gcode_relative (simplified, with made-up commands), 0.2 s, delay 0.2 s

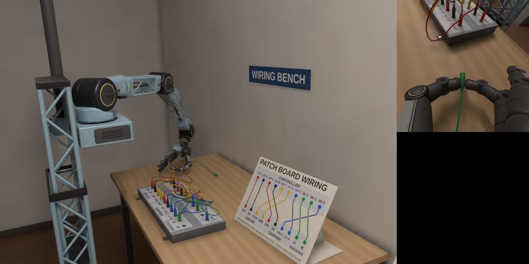R 532 393 44, -49 -55 -67, -82 56 14, 5, tips 0 -16 158, 30 104 172, 0 12 159, -30 106 170. Base. Camera -149 -1488 765, 39 89 -24, 91 -41 -5

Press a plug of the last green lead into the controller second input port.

G91 G1 X0.0 Y0.0 Z0.0 A0.0 B0.0 C0.0 S0.3
M100 (index) 0.0 -3.1 1.2
M100 (ring) 0.0 -1.3 0.5
